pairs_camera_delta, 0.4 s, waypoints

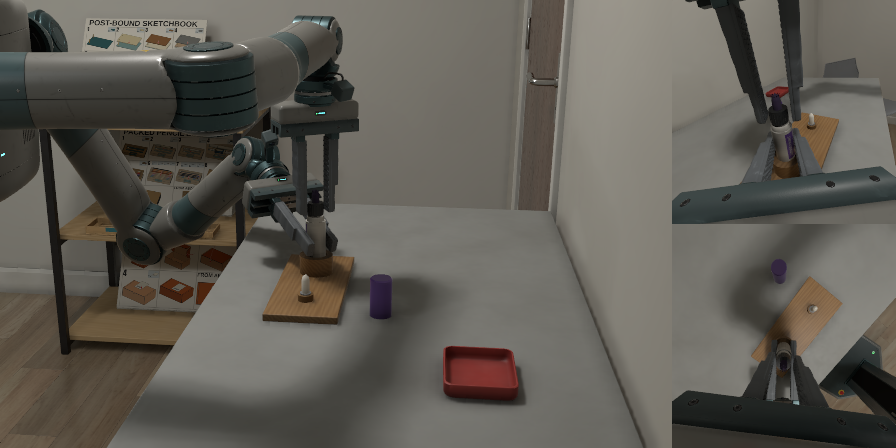R -33 -31 1428, 0 95 31, -93 11 -36, 35. L -26 32 1436, 46 58 -68, -87 15 -46, 30. Base. Camera 1312, 0 -95 -31

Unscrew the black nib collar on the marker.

R: position x=+0 y=+0 z=+0 rotation rx=-0.1 ry=+9.7 rz=+3.3 grip=-35 | L: position x=+0 y=+2 z=+1 rotation rx=+0.2 ry=-0.1 rz=+0.1 grip=-30 | base forward=+0 left=+0 turn_left=+0.0
